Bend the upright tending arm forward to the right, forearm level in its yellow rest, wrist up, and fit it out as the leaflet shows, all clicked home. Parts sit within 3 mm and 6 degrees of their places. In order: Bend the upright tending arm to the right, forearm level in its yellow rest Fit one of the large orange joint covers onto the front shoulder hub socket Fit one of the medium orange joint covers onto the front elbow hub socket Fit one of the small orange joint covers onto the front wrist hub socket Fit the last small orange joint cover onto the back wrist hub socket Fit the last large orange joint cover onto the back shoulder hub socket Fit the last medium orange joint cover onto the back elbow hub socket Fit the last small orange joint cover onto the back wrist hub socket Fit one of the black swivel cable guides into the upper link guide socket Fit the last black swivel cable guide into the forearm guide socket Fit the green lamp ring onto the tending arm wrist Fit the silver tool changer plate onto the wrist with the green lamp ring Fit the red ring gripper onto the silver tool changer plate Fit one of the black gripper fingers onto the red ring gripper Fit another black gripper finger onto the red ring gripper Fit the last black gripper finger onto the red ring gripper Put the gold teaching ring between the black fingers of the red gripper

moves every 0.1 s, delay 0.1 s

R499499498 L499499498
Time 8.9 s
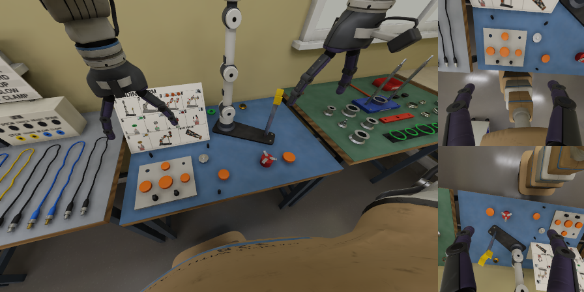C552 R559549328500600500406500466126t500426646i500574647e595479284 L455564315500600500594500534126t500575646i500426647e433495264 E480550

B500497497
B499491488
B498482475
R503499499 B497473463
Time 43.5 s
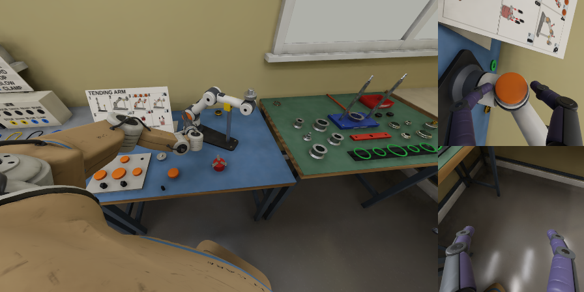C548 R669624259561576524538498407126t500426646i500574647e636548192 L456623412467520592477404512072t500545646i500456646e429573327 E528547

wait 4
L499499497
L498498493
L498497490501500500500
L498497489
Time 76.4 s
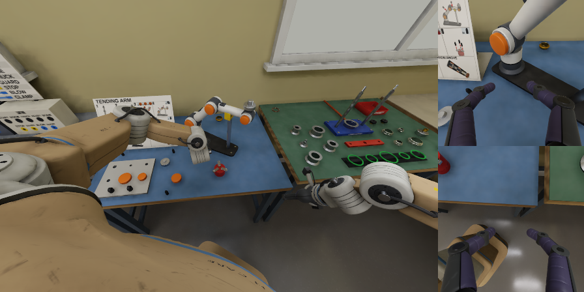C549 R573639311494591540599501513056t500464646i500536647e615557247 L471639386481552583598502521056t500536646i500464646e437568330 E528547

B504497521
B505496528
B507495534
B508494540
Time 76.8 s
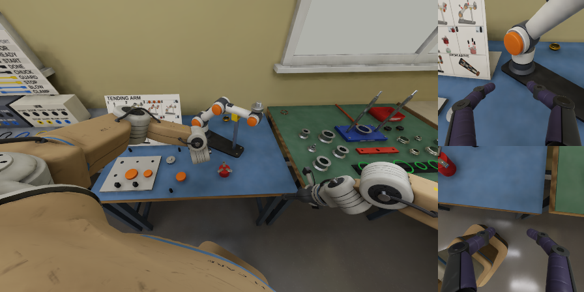C549 R573639311494591540599501513056t500464646i500536647e615557247 L472639386481552583598502521056t500536646i500464646e437568330 E528547

B509494545
B510493551
B511492556
B513491561
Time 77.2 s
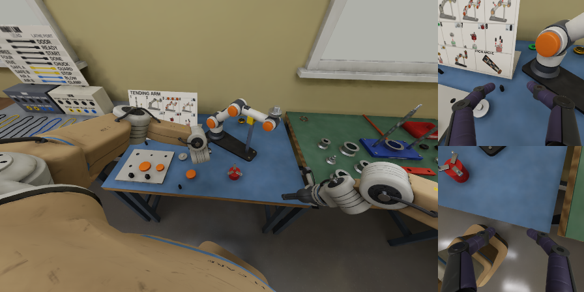C549 R573639311494591540599501513056t500464646i500536647e615557247 L471639386481552583598502521056t500536646i500464646e437568330 E528547

B514491565
B515490570
B515490572
B515490576
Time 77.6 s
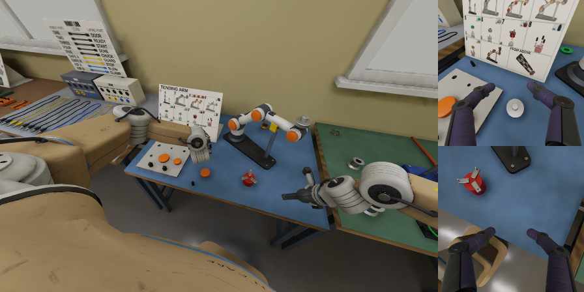C549 R573639310494591540599501513056t500464646i500536647e614557247 L471639386481552583598502521056t500536646i500464646e437568330 E528547

B516489580
B517489581
B518489583
B518489584
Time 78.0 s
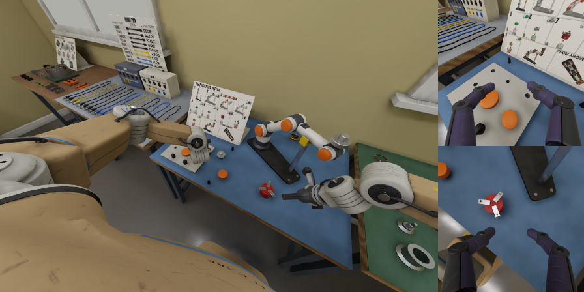C549 R573639311494591540599501513056t500464646i500536647e614557247 L471639386481552583598502521056t500536646i500464646e437568330 E528547

B518488586
B517488586
B517489585
B518489585
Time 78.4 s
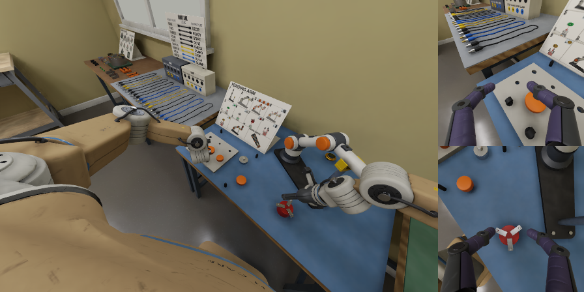C549 R573639310494591540599501513056t500464646i500536647e614557247 L471639386481552583598502521056t500536646i500464646e437568330 E528547

B518488586
B517489582
B516489579
B516489579
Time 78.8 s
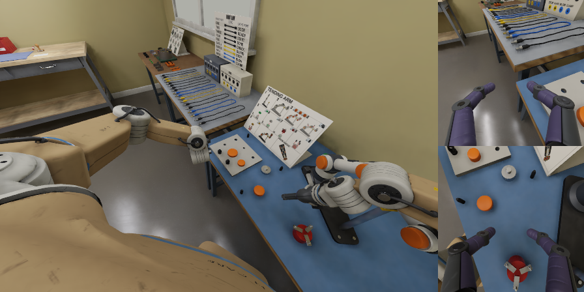C549 R573639310494591540599501513056t500464646i500536647e614557246 L471639386481552583598502521056t500536646i500464646e437568330 E528547

B516490575
B515490572
B514490569
B513491564
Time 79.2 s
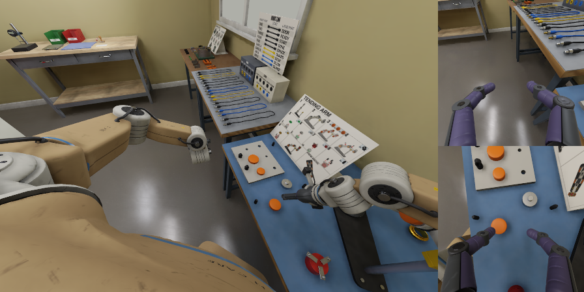C549 R573639310494592540599501513056t500464646i500536647e614557246 L471640386481552583598502521056t500536646i500464646e437568330 E528547

B512492560
B511492554
B510493549
B509494543
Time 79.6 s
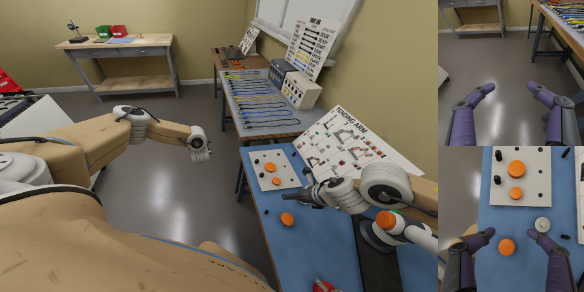C549 R573639310494591540599501513056t500464646i500536647e614557246 L471639386481552583598502521056t500536646i500464646e437568330 E528547

B508494538
B507495532
B505496526
B504497520
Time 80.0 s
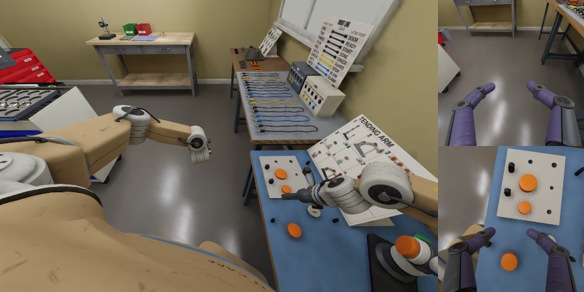C549 R573639310494591540599501513056t500464646i500536647e614557246 L471639386481552583598502521056t500536646i500464646e437568330 E528547

B503498514
B501499507
hold
hold
